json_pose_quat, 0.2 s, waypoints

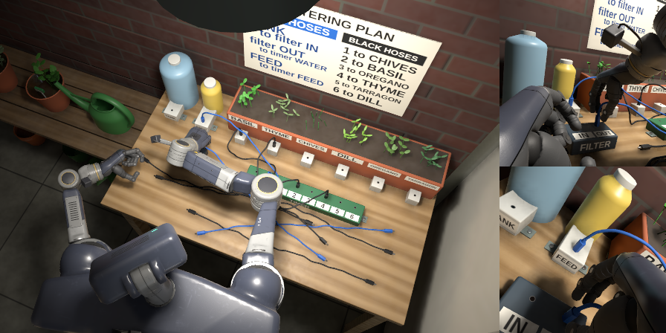R 607 85 925, 7 5 -100, 97 -24 6, 24, tips 15 28 125, 24 67 125, 6 68 125, -10 40 66, -21 39 58. L 483 241 961, 3 -85 -52, -88 22 -42, 19, tips 17 -23 107, 17 -70 108, 6 -44 74, -10 -40 66, -22 -39 59. Base. Camera -111 -236 2372, 42 7 -91, 14 -99 -2
{"right": {"position": [0.607, 0.085, 0.925], "rotation": [0.003, 0.785, 0.618, 0.045], "gripper": 0.024, "thumb": [0.015, 0.028, 0.125], "index": [0.024, 0.067, 0.125], "middle": [0.006, 0.068, 0.125], "ring": [-0.010, 0.040, 0.066], "little": [-0.021, 0.039, 0.058]}, "left": {"position": [0.483, 0.241, 0.961], "rotation": [0.238, 0.455, -0.744, 0.428], "gripper": 0.019, "thumb": [0.017, -0.023, 0.107], "index": [0.017, -0.070, 0.108], "middle": [0.006, -0.044, 0.074], "ring": [-0.010, -0.040, 0.066], "little": [-0.022, -0.039, 0.059]}, "base": [0.000, 0.000, 0.000]}

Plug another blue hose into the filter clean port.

{"right": {"position": [0.605, 0.086, 0.938], "rotation": [0.003, 0.785, 0.618, 0.044], "gripper": 0.025, "thumb": [0.015, 0.027, 0.125], "index": [0.024, 0.067, 0.126], "middle": [0.007, 0.067, 0.125], "ring": [-0.010, 0.040, 0.068], "little": [-0.021, 0.039, 0.059]}, "left": {"position": [0.483, 0.241, 0.975], "gripper": 0.020, "thumb": [0.016, -0.022, 0.107], "index": [0.017, -0.069, 0.108], "middle": [0.005, -0.044, 0.074], "little": [-0.021, -0.039, 0.060]}}
